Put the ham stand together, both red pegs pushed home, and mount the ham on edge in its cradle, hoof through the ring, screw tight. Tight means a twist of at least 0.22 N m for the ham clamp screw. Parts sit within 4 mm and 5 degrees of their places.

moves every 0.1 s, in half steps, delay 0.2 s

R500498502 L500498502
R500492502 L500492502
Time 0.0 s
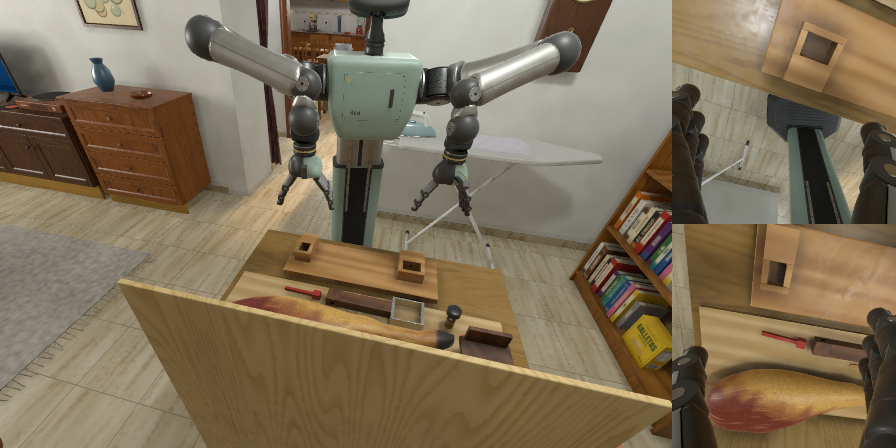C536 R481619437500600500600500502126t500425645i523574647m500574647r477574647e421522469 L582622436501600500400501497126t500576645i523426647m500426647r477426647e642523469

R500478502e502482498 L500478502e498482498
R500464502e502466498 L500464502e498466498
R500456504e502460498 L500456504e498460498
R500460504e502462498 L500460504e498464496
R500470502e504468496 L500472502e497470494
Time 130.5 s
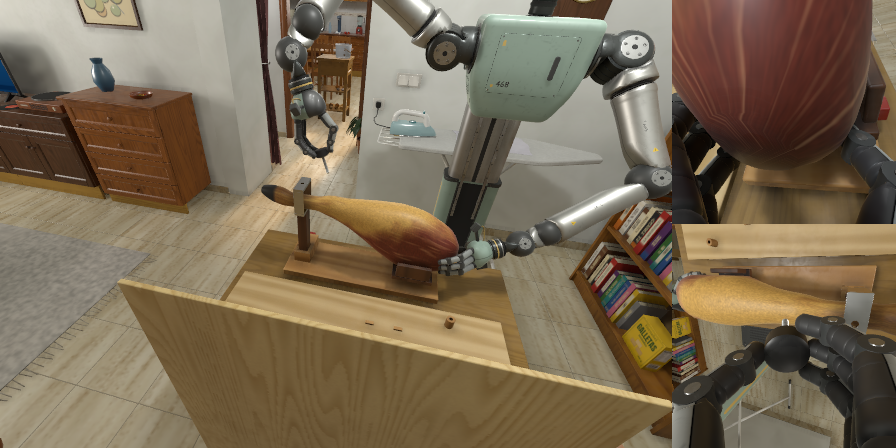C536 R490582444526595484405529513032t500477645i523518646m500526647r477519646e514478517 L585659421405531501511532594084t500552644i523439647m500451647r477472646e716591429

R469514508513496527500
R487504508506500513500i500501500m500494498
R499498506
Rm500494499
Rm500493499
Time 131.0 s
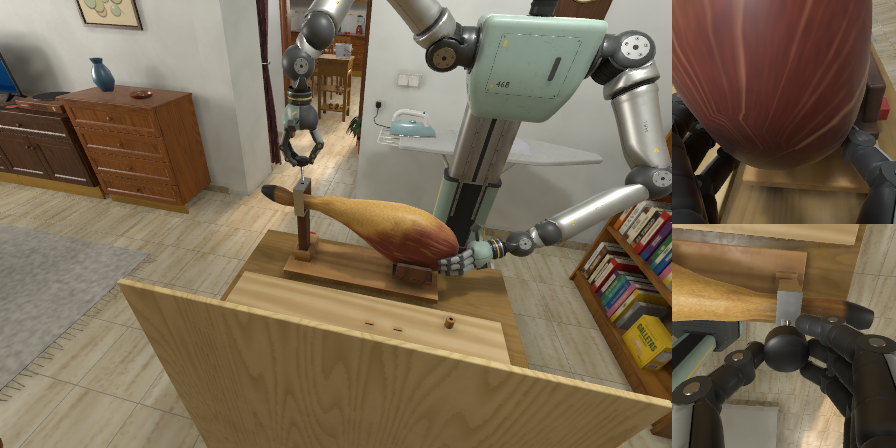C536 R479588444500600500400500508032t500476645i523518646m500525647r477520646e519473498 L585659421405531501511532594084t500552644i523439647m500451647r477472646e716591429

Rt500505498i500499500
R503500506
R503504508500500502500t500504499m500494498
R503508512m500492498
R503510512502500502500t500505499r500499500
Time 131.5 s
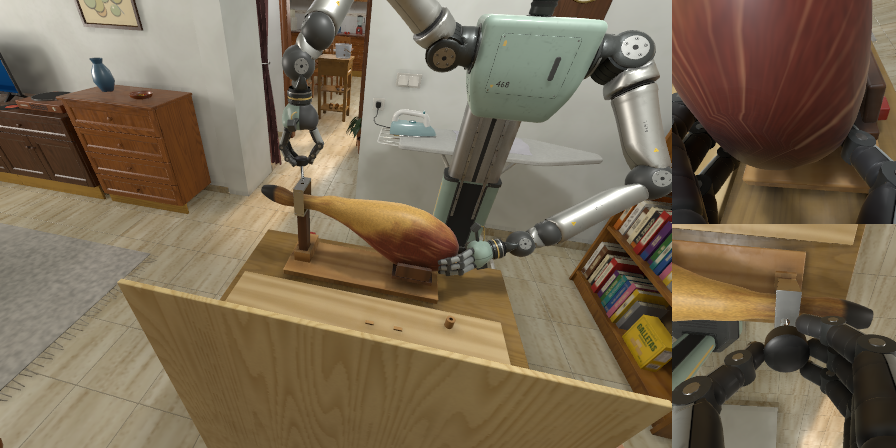C536 R479589445500600500400500508032t500476645i523518646m500526647r477520646e519473499 L585659421405531501511532594084t500552644i523439647m500451647r477472646e716591429

R501510508
R503508506
R502506504t500504499m500493498
R504506504i500501500m500494498
Rt500503499
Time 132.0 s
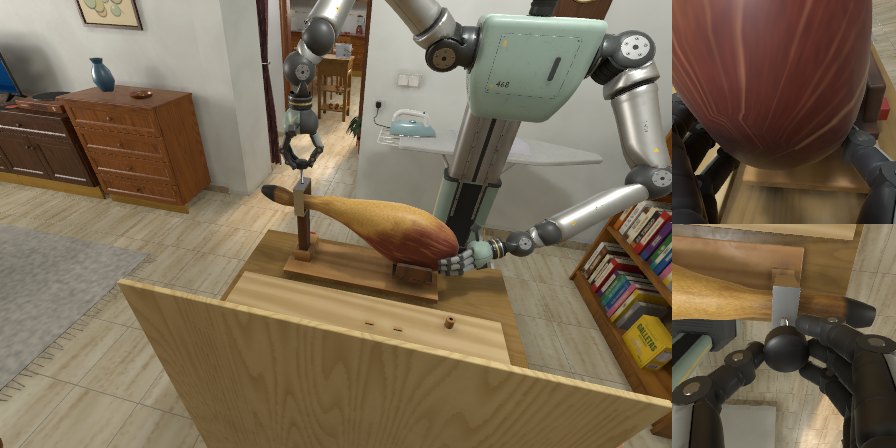C536 R479592446499600501400499508032t500476645i523518646m500525647r477519646e518474498 L585659421405531501511532594084t500552644i523439647m500451647r477472646e716591429

R504500504m500494499r500501500
Rt500504499m500493498
Rt500505498i500499500m500492498r500500499
Rt500506498r500499499
Rt500507498i500498500m500492498
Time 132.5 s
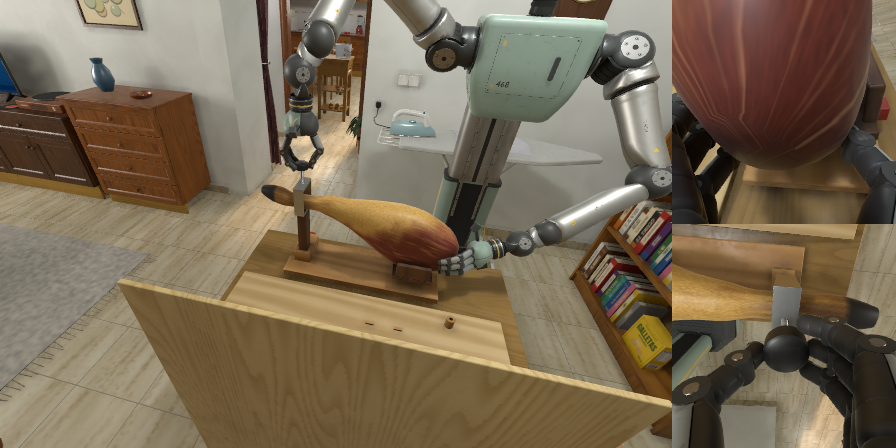C536 R479593446499600501400499508032t500476645i523519646m500525647r477520646e518475498 L585659421405531501511532594084t500552644i523439647m500451647r477472646e716591429

R502500502t500509498m500490498r500498500
R502510502i500498500
R502518502t500508498
R502520502t500505499i500500499m500491498
R502518502498500502500t500503499i500502500m500492498r500501500
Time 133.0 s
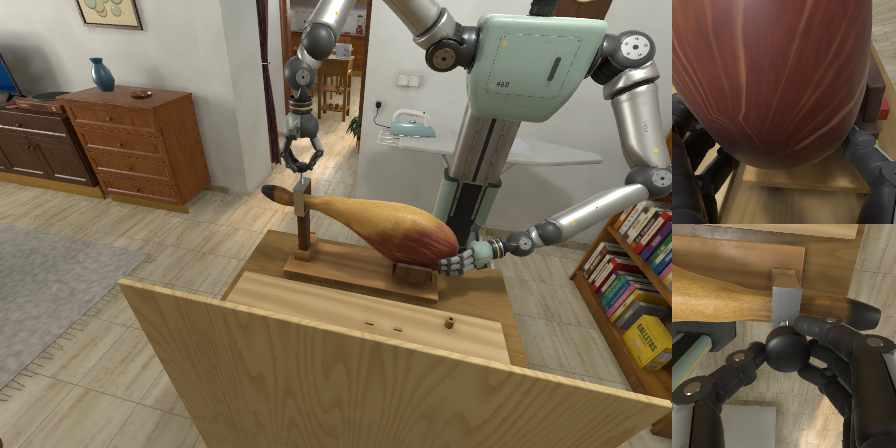C536 R479595446499600501400499508031t500478645i523517646m500526647r477518646e517476497 L585659421405531501511532594084t500552644i523439647m500451647r477472646e716591429

R502514504t500502499m500493498r500502500
R502506504500522500500i500502501m500494499
R502500500500566500500i500502501r500502501
R500498500500600500500t500506498i500501500m500493498r500501500
R500498500500612500500t500509498i500498500m500492498r500498500
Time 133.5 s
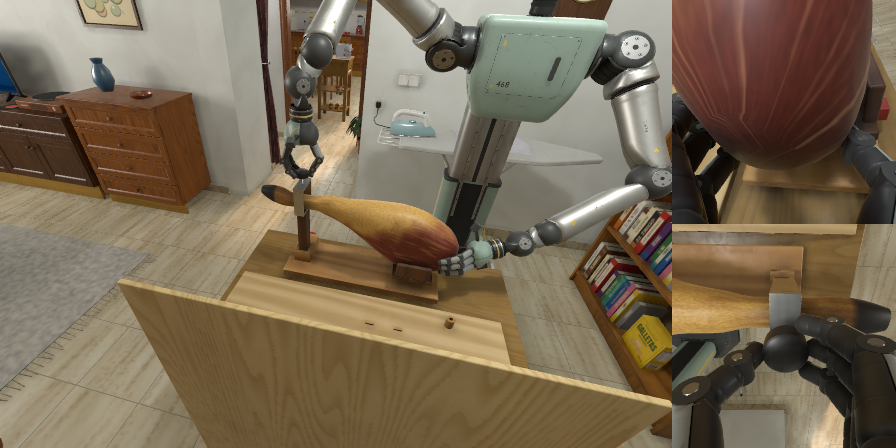C536 R479599446499600501402498521032t500476645i523518646m500525647r477519646e515479497 L585659421405531501511532594084t500552644i523439647m500451647r477472646e716591429

R500498500500612500500i500498499
R498498500500614500500m500491498
R496498500500614500500t500507498m500492498
R496498502500614500500t500505498i500501500m500493498r500501500
R496498504500614500500t500504499m500494499r500502500
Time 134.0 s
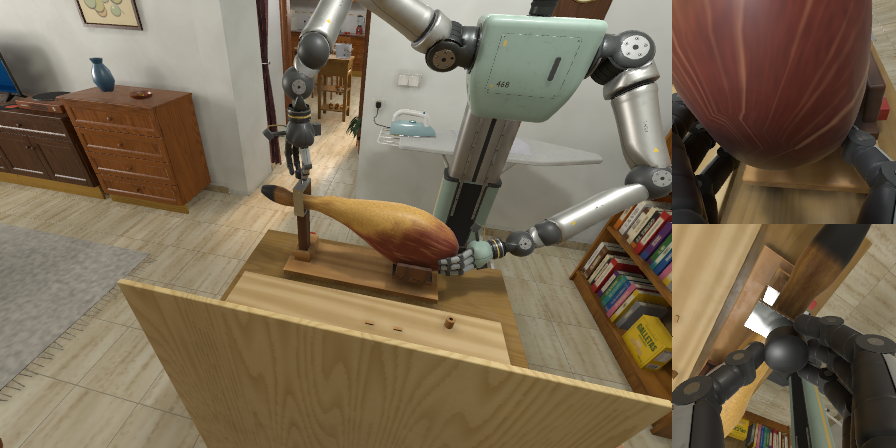C536 R479599445501600502481499598031t500477645i523517645m500525647r477518646e509488503 L585659421405531501511532594084t500552644i523439647m500451647r477472646e716591429

R496498504500614500500t500503499i500502501
R496498504502614500500
R496498504502614500500t500504499m500492498e485534512
R497498506500612500500i500499500r500499500
R499498506500612500500t500505499m500490498
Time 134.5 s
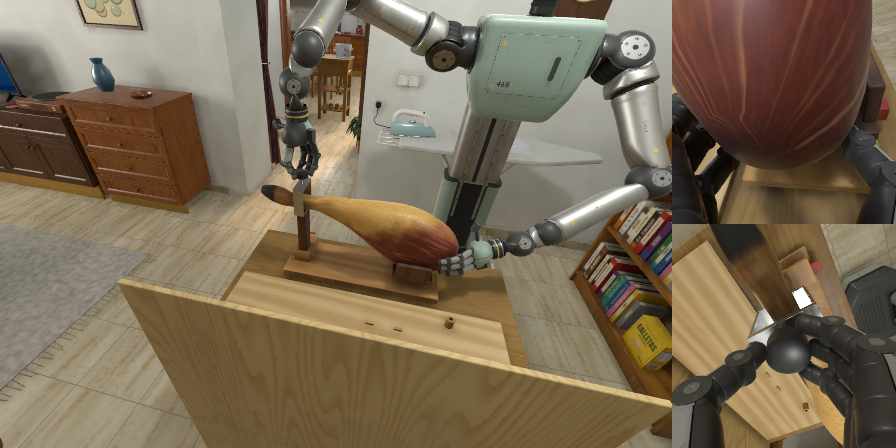C536 R478599446502600501570498571033t500477645i523519646m500527647r477520646e506494507 L585659421405531501511532594084t500552644i523439647m500451647r477472646e716591429

R501498506500612502500m500491498r500496499
R500498504500612502500t500503499m500492498r500497499
R498498504500614500500t500501500i500501500m500493499
R498500504500612500500r500498500
R498500504500614502500m500493499
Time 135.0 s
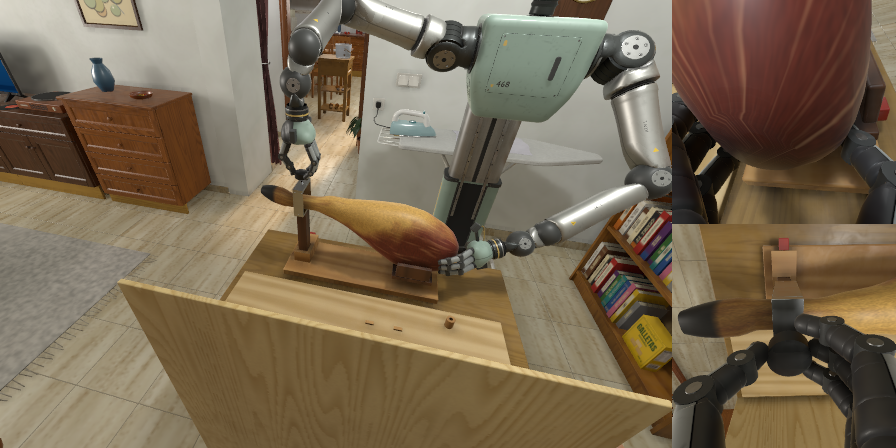C536 R478599447502600499596498473031t500479645i523518646m500527647r477523647e502502513 L585659421405531501511532594084t500552644i523439647m500451647r477472646e716591430

R501500506500612502500t500500499i500501500e500502498
R502500504500614500500i500501500m500492498
R504498504500614500500e502494496
R505498505500614500500t500501500m500492498
R504498504500614500500t500504499i500499499m500490497r500498499e503488490
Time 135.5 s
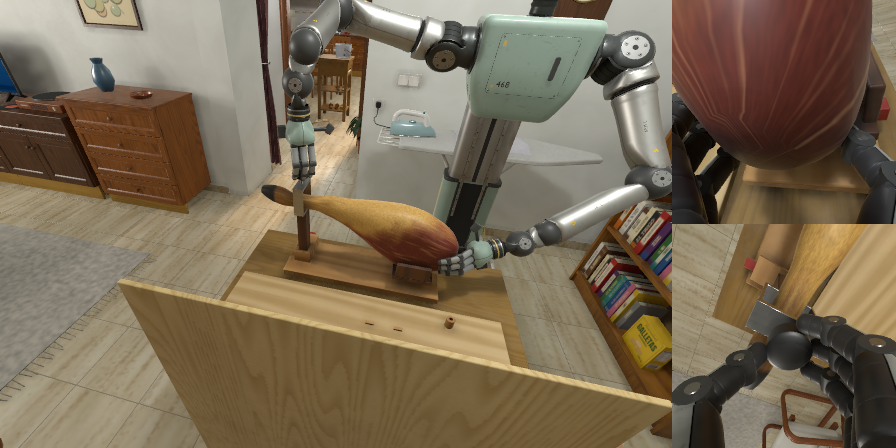C536 R478600447500600498523498403032t500478644i523519646m500528648r477521647e501506516 L585659421405531501511532594084t500552644i523439647m500451647r477472646e716592429

R506498503500612500500t500507499i500497499m500488497r500497499
R506498501500614500500t500508498i500496499m500488497r500496499
R506498501500612500500
R504498500500612500500t500507498i500499500m500491498r500499500
R502498500500590500500t500505498r500501500
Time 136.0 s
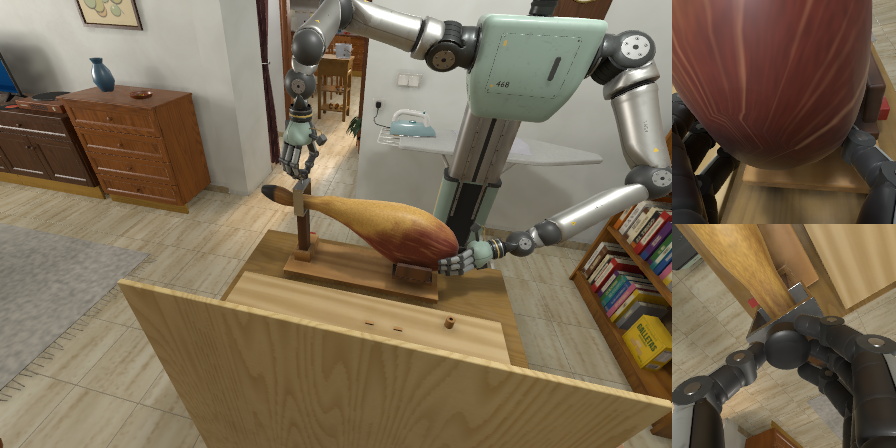C536 R479600447498600500418498443031t500478645i523517645m500526647r477517646e501506515 L585659421405531501511532594084t500552644i523439647m500451647r477472646e716591429

R502496502500546500500t500504499i500501500m500492498r500502500
Rt500503499i500502500m500493498
R502498502m500492498
Rt500505499i500500501m500491498
R502498502500498500500t500503499i500499500m500495499
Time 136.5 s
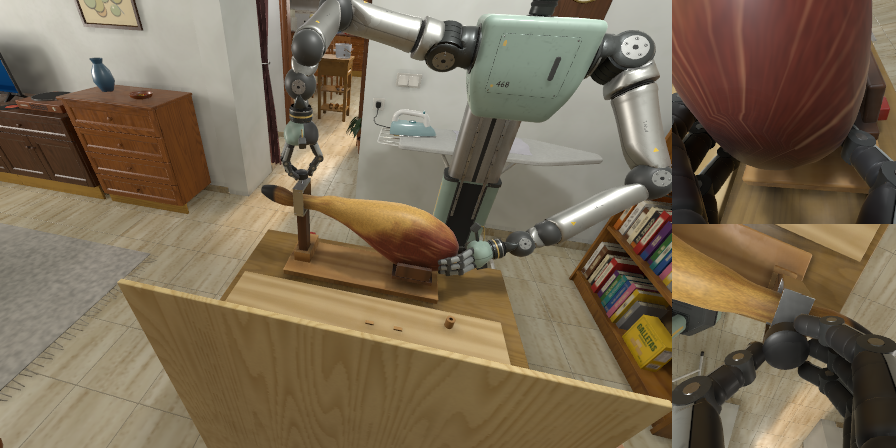C536 R479600447498600501402499481032t500477645i523518645m500526647r477519646e501507514 L585659421405531501511532594084t500552644i523439647m500451647r477472646e716591429

R502498502500494500500t500501500i500499500m500499500
R502498504500482502500t500499500i500500499m500501500
R502498504498464502500i500501500m500501500r500501500
R502498502498446500500t500499500i500502500m500502500r500502500
R502496502500432500500t500499500i500503500m500502500
R502496504500424500500t500495500i500505500m500505500r500505500
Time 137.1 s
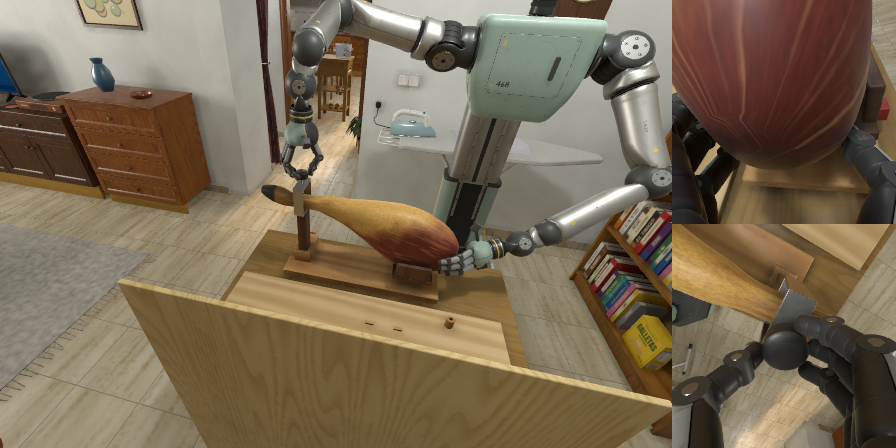C536 R479600447498600500406498466034t500475645i523517645m500527647r477519646e501506514 L585659421405531501511532594084t500552644i523439647m500451647r477472646e716591430

R504496504500422500500t500493500i500509501m500505500r500508501
R504496502500422500500i500509501m500503500r500508501
R502496504500420500500t500497500m500500499
R502498504500436500500
R504498504498468500500m500498500
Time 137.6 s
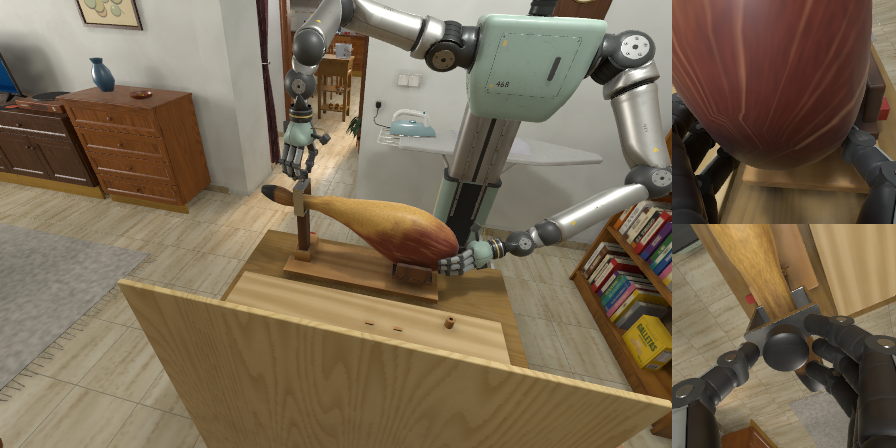C536 R479600447499600499457499410045t500469645i523527646m500532647r477527647e502503514 L585659421405531501511532594084t500552644i523439647m500451647r477472646e716591429

hold
hold
R502496502
R502496502500480502500e501498490
R502496502500434502500
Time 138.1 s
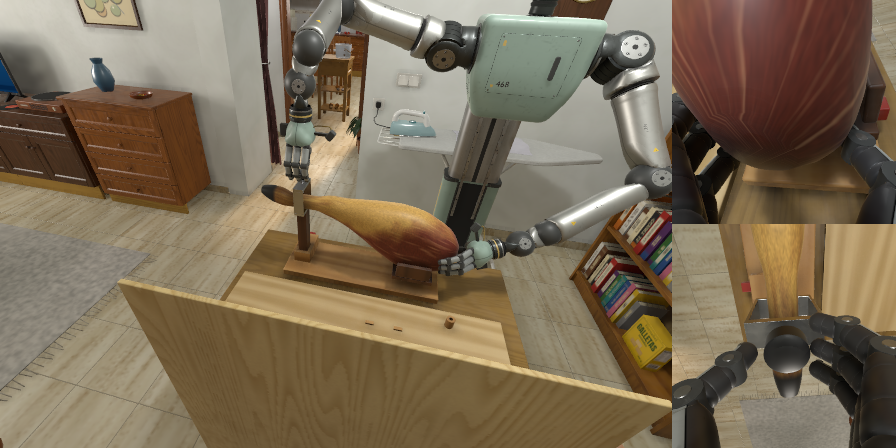C536 R479600447499600498478498403044t500468645i523529646m500530647r477529647e502503515 L585659421405531501511532594084t500552644i523439647m500451647r477472646e716591429

R502498504500400500500
R502496504500390500500
R504496504500388500500
R504498502500388500500
R502498502498388500500
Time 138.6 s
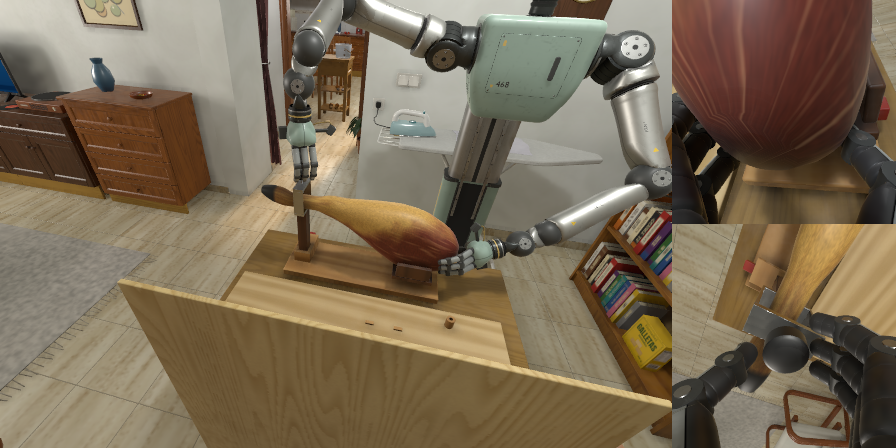C536 R479600447500600498541498409044t500468645i523529646m500530647r477529647e503499513 L585659421405531501511532594084t500552644i523439647m500451647r477472646e716591429

R502498504498388500500
R502496504498386502500
R502496502500390502500
R504496502500390500500
R504498502500386500500
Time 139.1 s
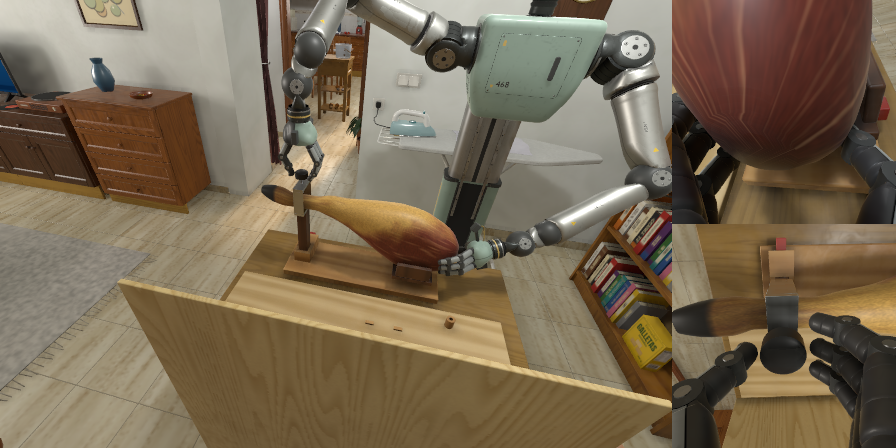C536 R479600447502600499600498493044t500468645i523529646m500530647r477529647e506492509 L585659421405531501511532594084t500552644i523439647m500451647r477472646e716591429

R504498504498388500500
R504498504498386500500
R502496502498386500500
R502496502500388502500
R504498502500390502500
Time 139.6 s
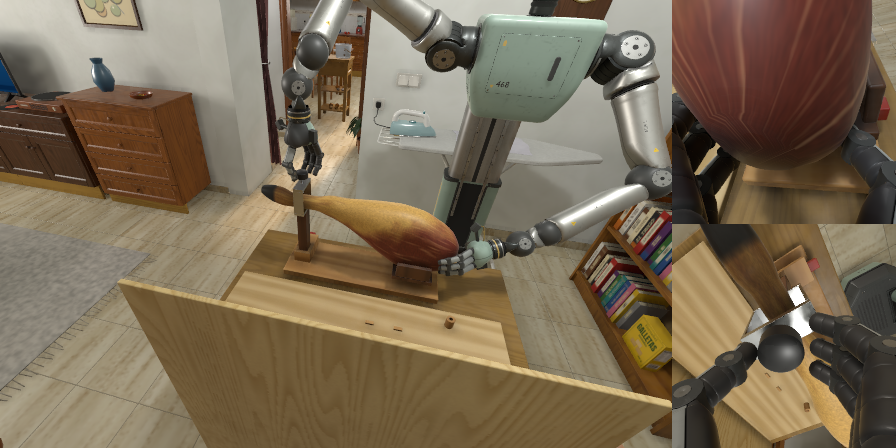C536 R479600447502600501555498584044t500468645i523529646m500530647r477529647e511484501 L585659421405531501511532594084t500552644i523439647m500451647r477472646e716591429

R504498504498388500500e512490480
R502496504498386500500e500502496
R502496504498386500500e500502496
R502498502500388500500e503498492
R502498502500388500500
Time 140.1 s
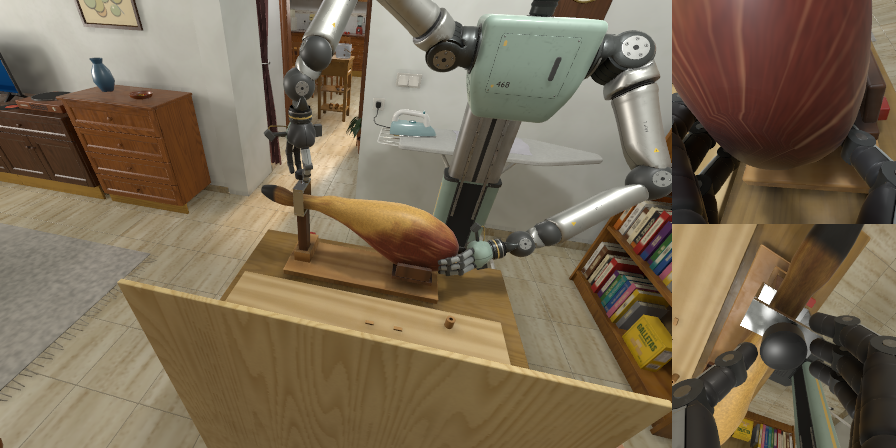C536 R479600447500600502453498588044t500468645i523529646m500530647r477529647e516479496 L585659421405531501511532594084t500552644i523439647m500451647r477472646e716591429

R504496502498388500500
R504496502498386500500
R504498504500410500500
R502498504500454500500
hold
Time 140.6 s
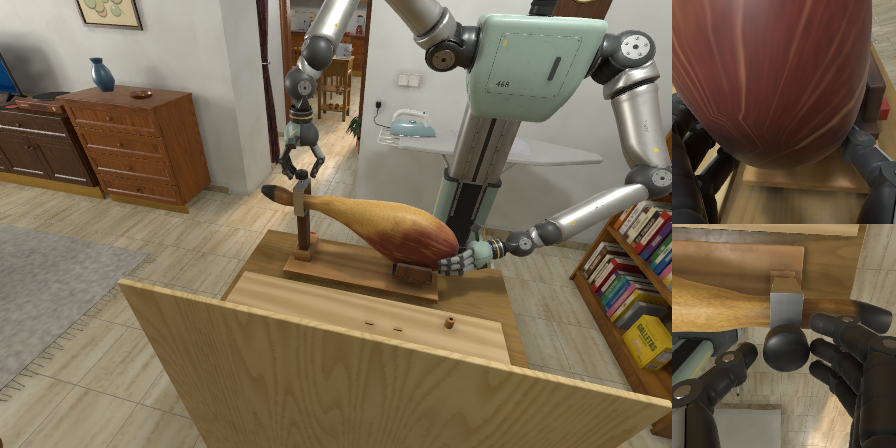C536 R479600447498600501400498492044t500468645i523529646m500530647r477529647e521475489 L585659421405531501511532594084t500552644i523439647m500451647r477472646e716591430

hold
hold
R502496502t500504500i500497500m500496500r500497500
R502496502500502502500t500506500i500496500m500494500r500495500
R502496502500504502500i500496500r500495500
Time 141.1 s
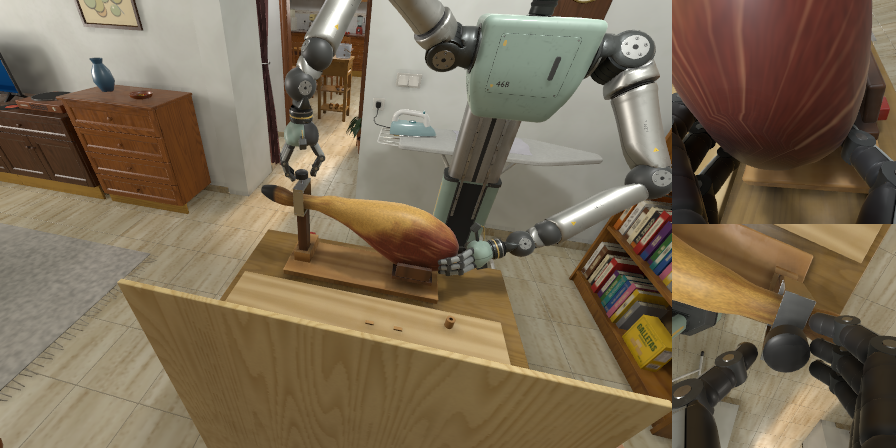C536 R479600447499600501402499481043t500468645i523529646m500529647r477529647e521475489 L585659421405531501511532594084t500552644i523439647m500451647r477472646e716591430

R502496502500504500500t500506500i500496500m500495500r500495500
R502496502500504500500t500503499i500499500m500498499r500499499
R502498502500508500500t500510497i500496499m500494498r500496499
R504498504500518500500t500516494i500494498m500491497r500493498
R502496504500536500500i500494498m500490497
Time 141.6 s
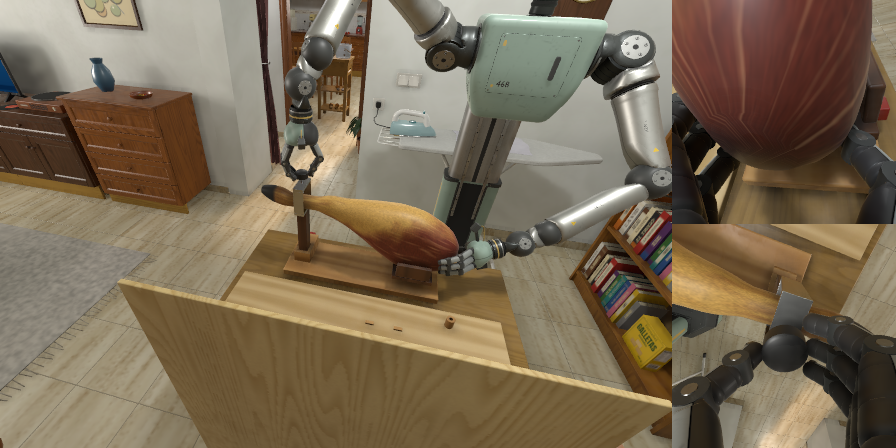C536 R479600446498600501401498484033t500475645i523524646m500525647r477523646e521475489 L585659421405531501511532594084t500552644i523439647m500451647r477472646e716591430

R500496502500568500500t500515495i500494499m500487497r500493499
R500496502500596500500m500486497r500496499
R500496504500608500500t500512496
R501496506500614500500t500509497i500500501m500489498r500501500
R501496506500614500500t500506498i500503501m500491498r500503501
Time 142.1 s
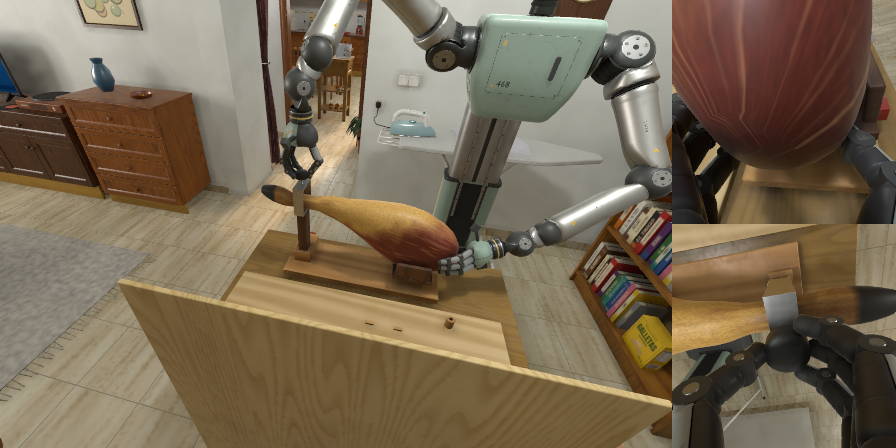C536 R479600446499600502409498542031t500478644i523516644m500526647r477515645e518477493 L585659421405531501511532594084t500552644i523439647m500451647r477472646e716591430

R501496506500612500500t500504499i500504501m500492498r500504501
R501496506500612500500t500503500i500504501m500493499
R502498504502614500500t500502500i500503501m500494499r500503501
R502498504502612500500t500504499m500493499
R504498504500612500500m500495499
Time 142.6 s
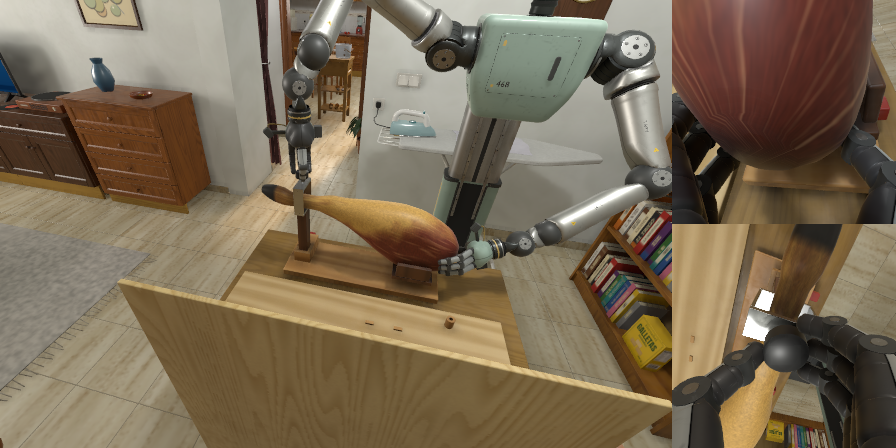C536 R479600447501600502504498600032t500475645i523520646m500525647r477519645e510485502 L585659421405531501511532594084t500552644i523439647m500451647r477472646e716591429

R504498504500612500500t500504499i500501500
R504498504500612500500t500503499r500501500
R504498504502612500500i500501500
R504496504502612500500
R504498504500612500500t500506499m500495499
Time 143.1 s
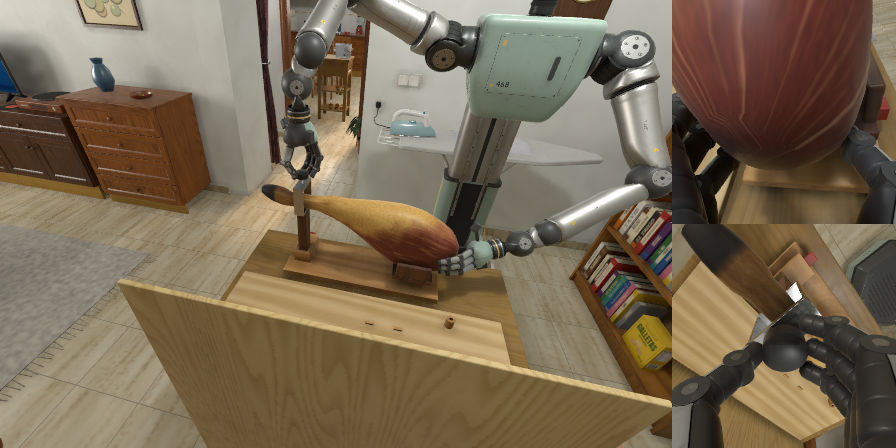C536 R479600447502600500584498555032t500475645i523521646m500525647r477520646e506492508 L585659421405531501511532594084t500552644i523439647m500451647r477472646e716591429

R504498504500612500500t500508498i500499500m500494499r500499500
R504496504500612500500i500498500r500498500
R504496502500614500500m500494498
R504498502500612500500t500506498i500499500r500499500
R504498502500612500500t500504499i500501500m500495498r500501500
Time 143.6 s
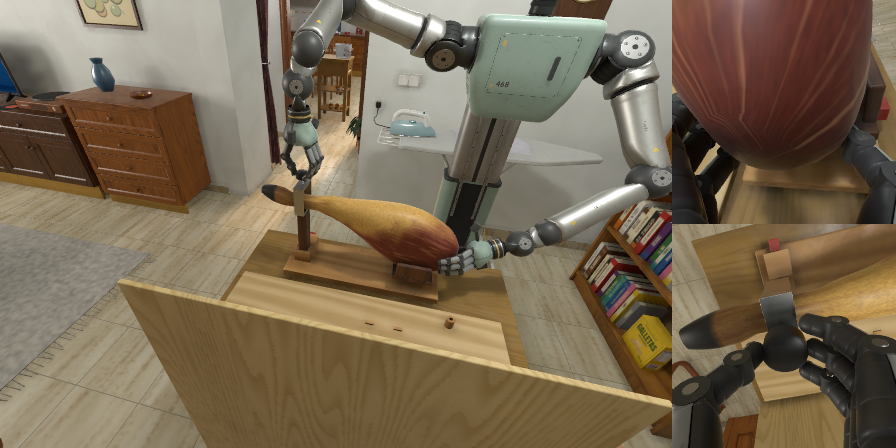C536 R479600447501600499589498454032t500475645i523521646m500525648r477519646e503500513 L585659421405531501511532594084t500552644i523439647m500451647r477472646e716591429

R504496504500612500500t500503499i500502500m500495499r500502500
R502496504500612500500t500502499
R502496502500610500500m500495499
R502496502500610500500t500503499m500494498e501500490
R502496502500610500500t500506498i500498499m500492498r500499499 Le488502497
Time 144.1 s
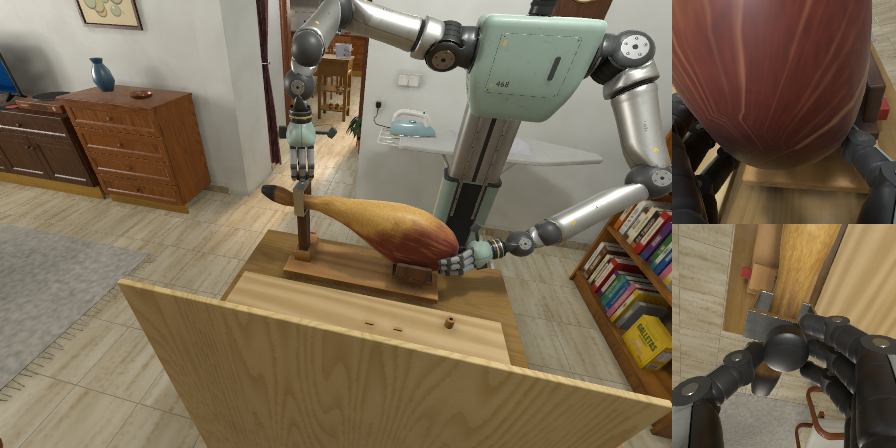C536 R479601446499600498502498400033t500475645i523522646m500526647r477520646e501505515 L585659421405531501511532594084t500552644i523439647m500451647r477472646e716591429

R502496502500610500500t500509497i500497499m500492498r500497499e503492488
R500498504500612500500t500510497m500491498
R500496504500604500500i500498500
R500496504500564500500
R500496504500524500500
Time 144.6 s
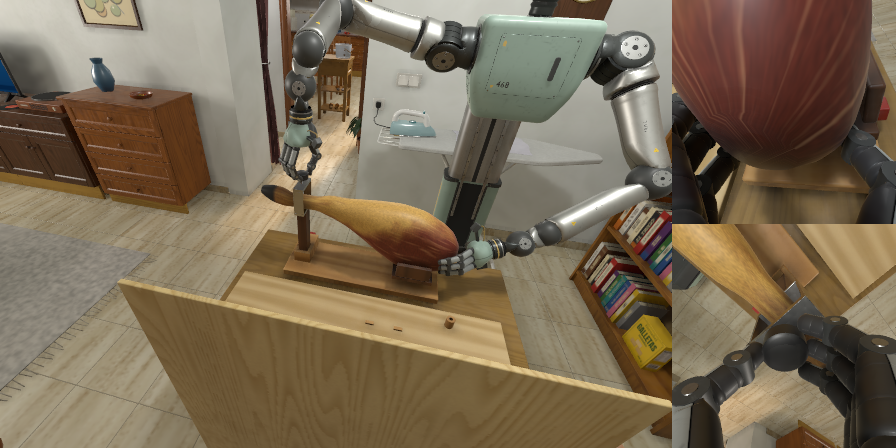C536 R479601446498600500411499455031t500476645i523519645m500525647r477518645e501506514 L585659421405531501511532594084t500552644i523439647m500451647r477472646e716592429

Rt500508498m500492498
Ri500501500
Rt500505499m500494499
R500496504500496502500t500502500i500501500m500498500
R500496504500488502500t500500499m500501500
R500496504500470500500t500500499r500501500
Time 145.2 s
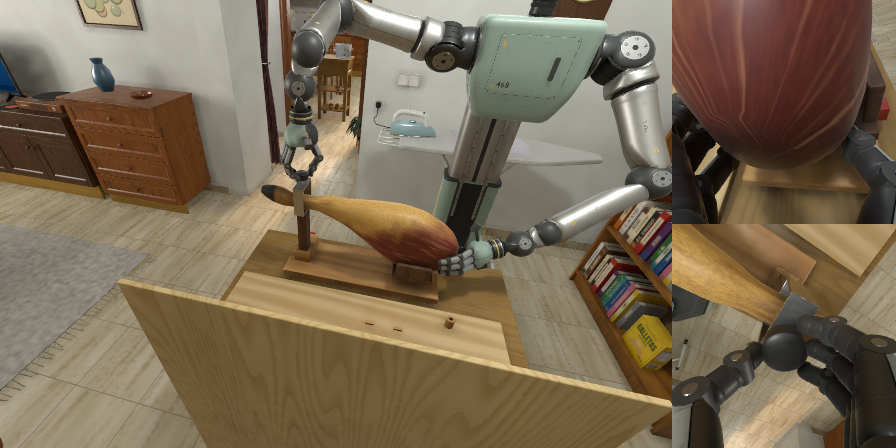C536 R479601446499600500406499465032t500475645i523519646m500525647r477518645e501506514 L585659421405531501511532594084t500552644i523439647m500451647r477472646e716591429

R500498504498450500500t500500499i500501500m500501500r500502500
R502498502498422500500t500499500m500502500
R502496502500400500500t500497500i500503500m500504500r500504500
R502496502500392502500t500494500i500508500m500505499r500508500
R504498502498390500500i500508501m500503500r500508501
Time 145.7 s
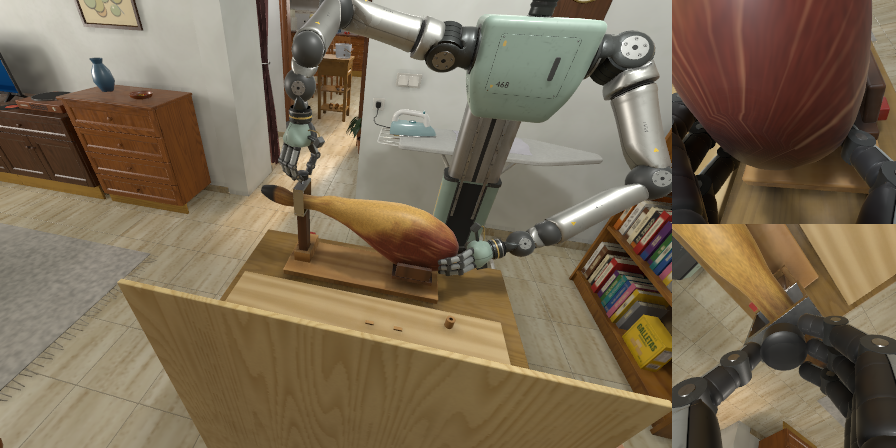C536 R479601446499600499434498425036t500473645i523520646m500526647r477520645e502505514 L585659421405531501511532594084t500552644i523439647m500451647r477472646e716591429

R504498504500390500500t500497500m500501500r500507501
R502496504500390500500i500503501
R504496504500390500500t500501500i500502500
R502496502498390502500
R502496502498390500500
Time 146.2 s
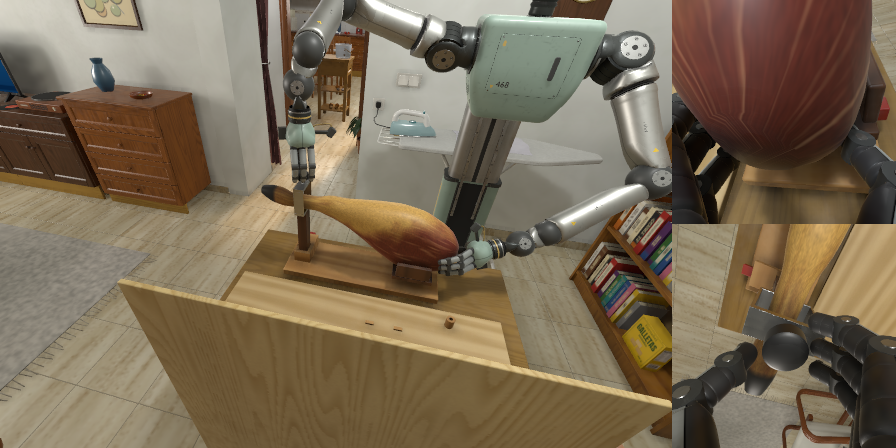C536 R479601446500600498531498405044t500468645i523528647m500530647r477529646e503500513 L585659421405531501511532594084t500552644i523439647m500451647r477472646e716591429

R502498504500390500500
R502498504500390502500
R504498502500388500500
R504496502500390500500
R502496502498390500500
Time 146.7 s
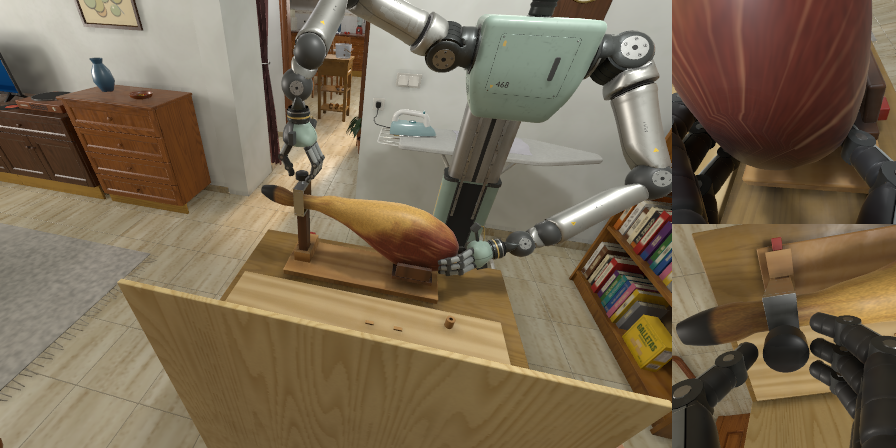C536 R479601446502600500599498490043t500469645i523529646m500530647r477529646e507491507 L585659421405531501511532594084t500552644i523439647m500451647r477472646e716591429

R504496502498390500500
R504498504498390500500
R504498504498388500500
R504498504500390500500
R502496502500390502500
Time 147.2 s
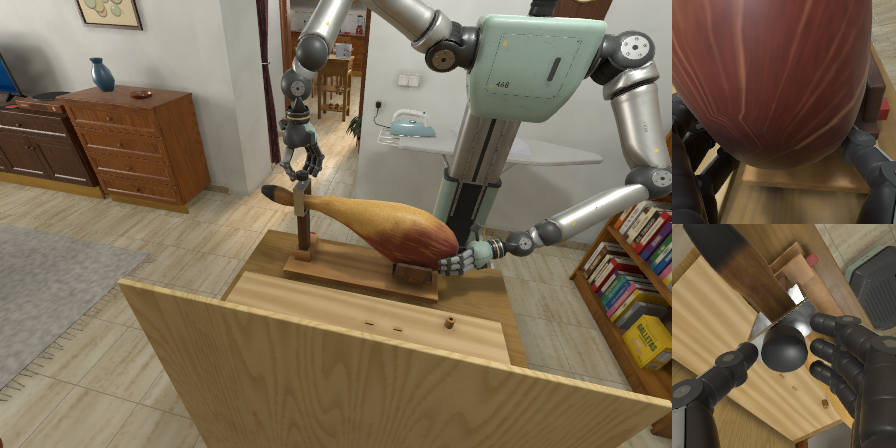C536 R479601446502600501566498575043t500469645i523529646m500530647r477529646e511485501 L585659421405531501511532594084t500552644i523439647m500451647r477472646e716591429

R502496502498392500500e515484474
R502496502498390500500e507494487
R502498504498388500500e503500492
R504498504498388500500e500502498 Lt500488500i500507501r500502499
R504498502498388500500e498502500
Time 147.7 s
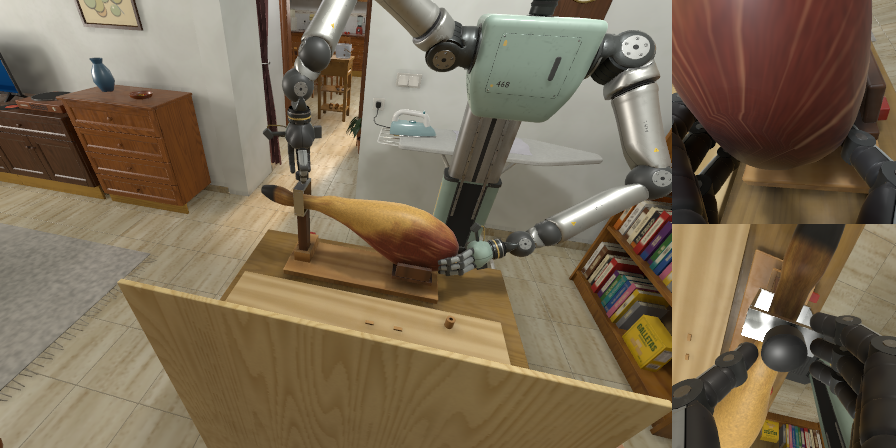C536 R479600446500600502469498595043t500469645i523529646m500530647r477529646e515480495 L585659421405531501511532594084t500552644i523439647m500451647r477472646e716591429

R504498502500388502500
R502496504500390502500
R504496502500392500500
R504498504500398500500
R502498504498438500500
